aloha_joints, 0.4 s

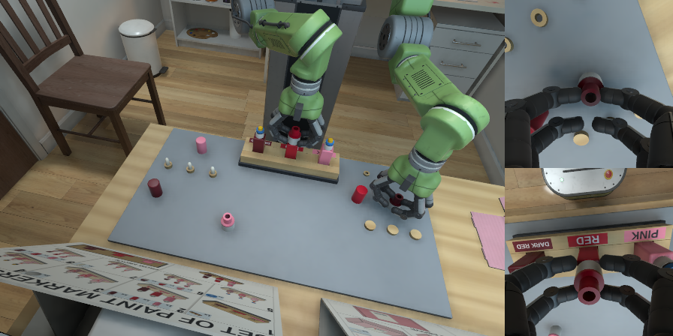R joints -33 -9 27 91 125 141 72, 382 0 838, -1 0 -100, 7 100 0, 22, tips 19 -19 131, 18 19 131, -18 18 130, -18 -19 131. L joints 8 -2 22 77 139 120 9, 470 253 772, 0 0 -100, 53 85 0, 15, tips 19 17 131, 18 -14 130, -18 -13 130, -18 12 130. Torso joints 751. Base. Camera 913 -11 1326, -65 -11 -76, -21 98 4
[0.139, -0.035, 0.382, 1.346, 2.429, 2.088, 0.161, 0.12, 0.019, 0.017, 0.131, 0.018, -0.014, 0.130, -0.018, -0.013, 0.130, -0.018, 0.012, 0.130, -0.578, -0.158, 0.476, 1.592, 2.183, 2.469, 1.258, 0.18, 0.019, -0.019, 0.131, 0.018, 0.019, 0.131, -0.018, 0.018, 0.130, -0.018, -0.019, 0.131, 0.751, 0.000, 0.000, 0.000]

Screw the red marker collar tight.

[0.139, -0.035, 0.381, 1.345, 2.430, 2.087, 0.162, 0.09, 0.019, 0.015, 0.130, 0.018, -0.012, 0.130, -0.018, -0.013, 0.131, -0.018, 0.012, 0.131, -0.580, -0.228, 0.612, 1.498, 2.221, 2.414, 0.327, 0.18, 0.019, -0.019, 0.131, 0.018, 0.019, 0.131, -0.018, 0.019, 0.130, -0.018, -0.019, 0.131, 0.751, 0.000, 0.000, 0.000]
